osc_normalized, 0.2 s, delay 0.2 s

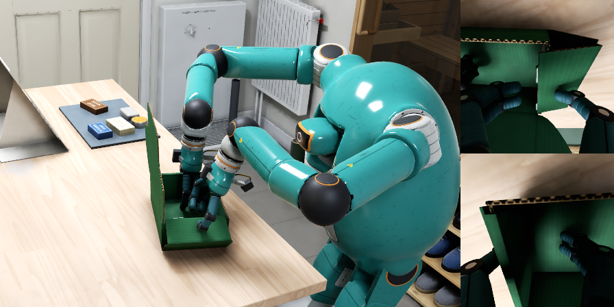R 450 -80 21, 8 -5 -100, 3 100 -5, 70, tips 0 -44 144, 12 44 145, -12 43 145. L 460 114 77, 37 -6 -93, 6 100 -5, 47, tips 0 34 133, 12 -30 131, -12 -31 131. Base. Camera 761 1395 900, -25 -86 -44, -97 24 7

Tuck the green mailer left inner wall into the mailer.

[0.000, 0.000, 0.000, 0.000, 0.000, 0.000, -0.26, 0.000, 0.000, 0.000, 0.000, 0.000, 0.000, 0.000, 0.000, 0.000, 0.000, -0.002, 0.015, 0.000, 0.000, 0.000, 0.08, 0.000, 0.041, 0.031, 0.000, -0.059, 0.066, 0.000, -0.059, 0.066, 0.000, 0.000, 0.000]
